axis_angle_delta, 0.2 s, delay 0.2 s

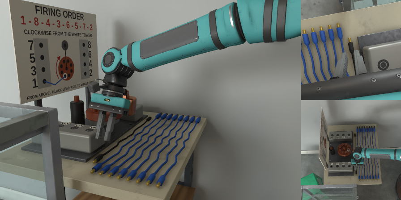R 749 -303 871, 18 30 -94, 96 -27 10, 17. Camera 571 387 1142, 5 -97 -22, -100 -5 0

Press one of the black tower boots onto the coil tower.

position: 0.0 0.2 -1.0; rotation: 0.57 0.06 -0.82 1.8
